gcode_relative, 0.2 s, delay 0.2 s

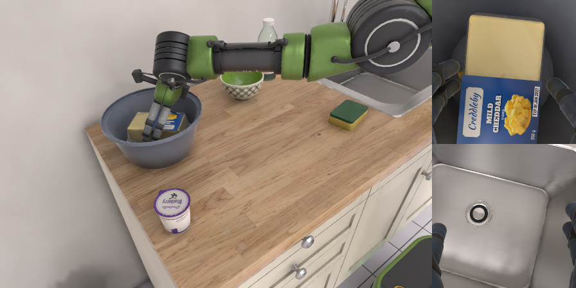R 588 -223 84, 54 16 -82, 34 -94 4, 126, tips 0 -75 146, 12 74 147, -12 74 147. L 672 702 73, 29 31 -91, 73 -69 0, 96, tips 0 57 145, 12 -56 147, -12 -56 147. Camera 69 901 500, 66 -40 -64, -56 -83 -7

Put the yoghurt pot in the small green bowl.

T2 G91 G1 X-4.4 Y-0.4 Z32.1 A0.0 B0.0 C0.0 S95.7
